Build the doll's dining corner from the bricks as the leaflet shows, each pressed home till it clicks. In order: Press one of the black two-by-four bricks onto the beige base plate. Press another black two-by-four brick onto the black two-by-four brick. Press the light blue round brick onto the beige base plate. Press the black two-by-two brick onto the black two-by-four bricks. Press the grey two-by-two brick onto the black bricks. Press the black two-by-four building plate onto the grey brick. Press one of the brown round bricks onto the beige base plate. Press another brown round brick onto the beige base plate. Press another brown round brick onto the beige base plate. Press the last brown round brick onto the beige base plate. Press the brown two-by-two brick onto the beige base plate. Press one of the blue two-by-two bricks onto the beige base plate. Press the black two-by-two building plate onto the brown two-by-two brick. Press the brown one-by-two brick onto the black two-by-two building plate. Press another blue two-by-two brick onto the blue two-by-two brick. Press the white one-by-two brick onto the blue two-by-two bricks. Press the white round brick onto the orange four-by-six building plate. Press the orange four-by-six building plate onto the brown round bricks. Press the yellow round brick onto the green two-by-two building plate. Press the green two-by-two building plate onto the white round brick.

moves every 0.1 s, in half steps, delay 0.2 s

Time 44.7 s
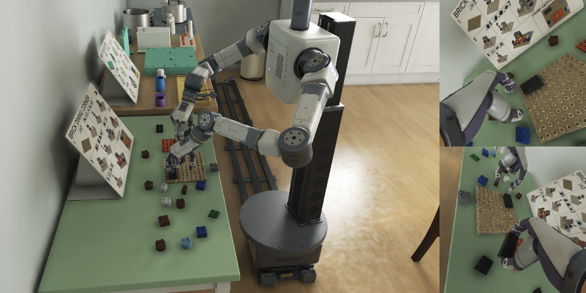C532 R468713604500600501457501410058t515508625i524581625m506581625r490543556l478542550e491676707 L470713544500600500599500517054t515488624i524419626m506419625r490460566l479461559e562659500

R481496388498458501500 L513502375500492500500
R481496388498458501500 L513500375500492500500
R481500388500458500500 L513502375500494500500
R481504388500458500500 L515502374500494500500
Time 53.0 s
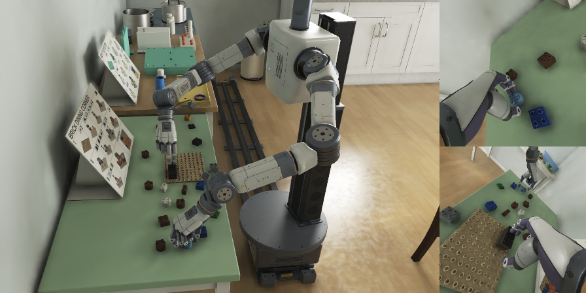C532 R458712565499600500514500401063t515509624i524588625m506587625r490540565l479539559e483667664 L480725467500600500595500531032t516478624i524430625m506432625r490460566l479461559e579652493

R499538505 Lt500501500i500505500m500499500
R497544511502500499500m500501501 Lt500501500i500505500m500499500
R496548512i500502500 Lt500493499i499501500m500504499
Lt501482496i499504498m500508497r500500497l500500498
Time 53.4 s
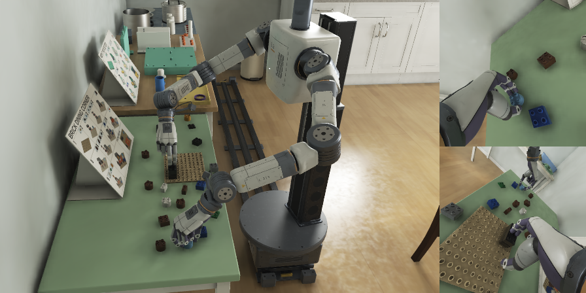C532 R459715567499600497514498401067t515506625i524587625m506588624r490541566l479539560e484669666 L480724467500600500595500531028t515478625i524435626m506434626r490460566l479461559e579652493

R499538505 Lm500508497l501500497
R499524503i500500501m500500502 Lt502483496i499507498m500508497r500500497
R499508498 Lt501483496i499508498m500509497r500500497l501499497
R500492496 Lr500500497
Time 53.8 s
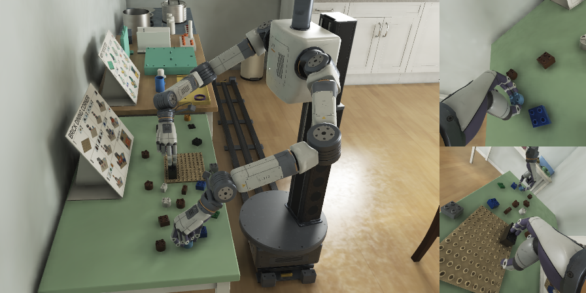C532 R458716568500600495514495401068t515506625i524589625m506589624r490541566l479539560e484671667 L480724467500600500595500531025t515475624i524435625m506435625r490460564l479461557e579652493

R501480495 Lt501482495m499510496r500500497l500499498
R501480497m500500501 Lt501481495r500500497l500500498
Rm500499500 Lt502479494i498509497m499511496l500500498
R500498500m500499499 Lt502478494r500499497l500499498
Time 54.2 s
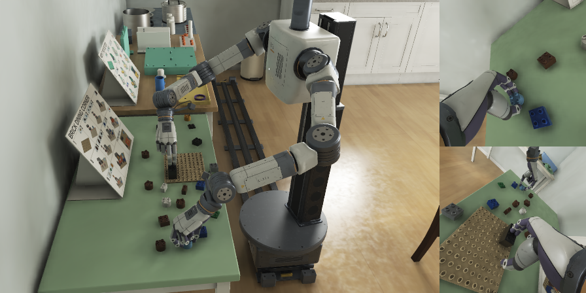C532 R458714567500600499514499401069t515505625i524589626m507589626r490541566l479539560e484669666 L480725467500600500595500531025t515475624i524435625m506436625r490460560l479460554e579652493

Ll500499498
hold
hold
Li499510497r500499499l500499499
L497504499t502478493
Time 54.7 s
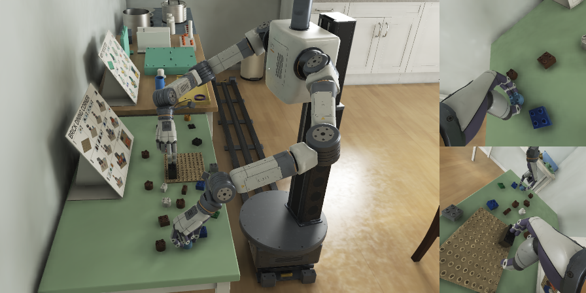C532 R458713567500600500514500401068t515505625i524589626m507588625r490541566l479539560e483668666 L480725467500600500595500531024t515475624i524435625m506436625r490459557l478459551e579652493

Lt502477493r499499499
Lt502476492i498511496m500512495r499498499
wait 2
R506486513500502500500t500504500i500496500m500495500 Li498510497
R512472528500506500500
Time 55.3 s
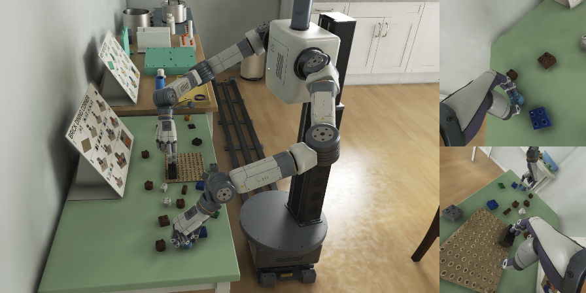C532 R458713567500600500514500401068t515505625i524589626m507588625r490541566l479539560e483668666 L479725467500600500595500531024t515475624i524436625m506436625r490457556l478458551e578652493

R523476556500518500500t500504500i500496500m500495500e490502576
R532490576500532500500t500504500i500496500m500496500
R539504591500540500500t500504500i500496500
R540508593499542498500t500506500i500498500m500497500r500500499l500500499
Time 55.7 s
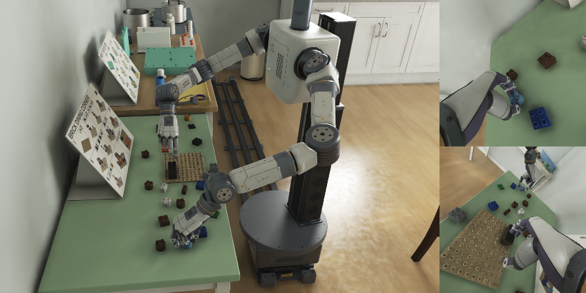C532 R460709572500600500509500400060t515509625i524585626m506583625r490541566l479539560e482668673 L479725467500600500595500531024t515475624i523436625m506436625r490457556l478458551e578652493

R540512593501542497500t500502500i500498500m500499500
R540514593502542499500t500507499i500496499m500497499
R540514593502542499500t500499500i500499500m500501500
R540514593500542500500r500500501l500500501
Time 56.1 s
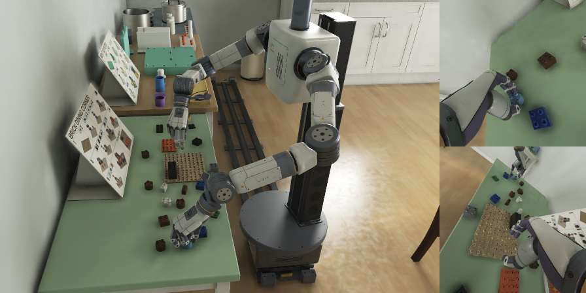C532 R468710590500600499482499402052t515514625i524582626m506580626r490541566l479539559e485672694 L479725467500600500595500531024t515475624i523435625m506436625r490457556l478458551e578652493

R539516591500544500500
R538522585502540499500
R529532567502528499500 Lt501476493
R518536545
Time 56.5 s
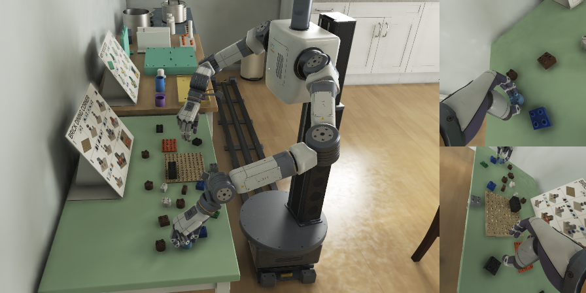C532 R476713608499600499455499411052t515514624i524581626m506581625r490540566l478539560e493676712 L479725467500600500595500531024t515475624i523435625m506436625r490457556l478458551e579652493

R508528521
hold
hold
hold
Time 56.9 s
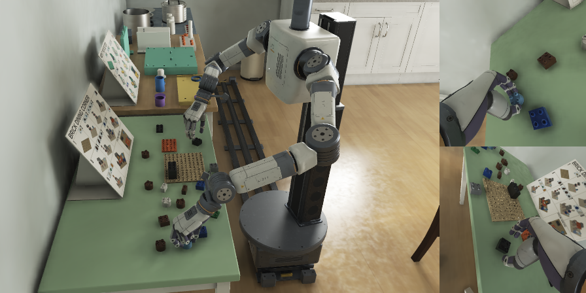C532 R480718618499600500444500417053t515513625i524581626m506581625r490541566l478539560e500678721 L479725467500600500595500531024t515475624i523435625m506436625r490457556l478458551e578652493

hold
R501506495 L498484513500502500500
R504514491 L494466529500506500500
R504522491 L487458559500520500500
R502524496 L483464583500532500500e504484495
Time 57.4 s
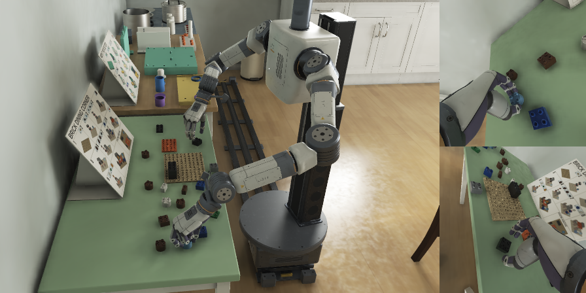C532 R480719617500600500445500417053t515513625i524581626m506581625r490541566l478539560e500678720 L479724467500600500595500531024t515475624i523435625m506436625r490457556l478458551e579652493

R500522500 L480474601500540500500e496490498
R500518500 L479480604500542500500e490494499
R500512500 L477484608502544499500
L478484607502544499500
